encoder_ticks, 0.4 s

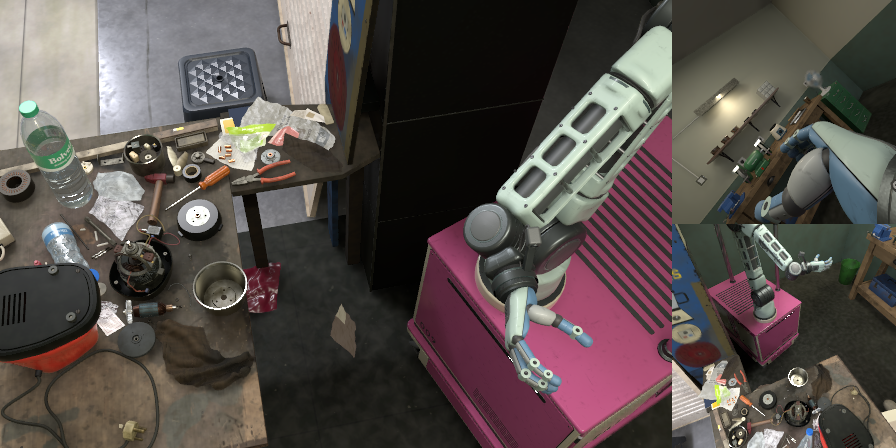R joints 0 -23 12 145 114 66 -34, 535 206 400, -27 96 4, 96 27 -1, 63, tips 13 1 105, 18 76 106, 3 78 105, -10 78 102, -23 79 90. Camera 973 343 1274, -28 -46 -84, -85 52 0
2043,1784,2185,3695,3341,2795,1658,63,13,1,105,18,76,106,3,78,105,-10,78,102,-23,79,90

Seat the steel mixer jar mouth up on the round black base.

2090,1731,2168,3685,3341,2648,1767,42,13,10,105,18,68,105,3,68,105,-10,65,102,-23,66,92
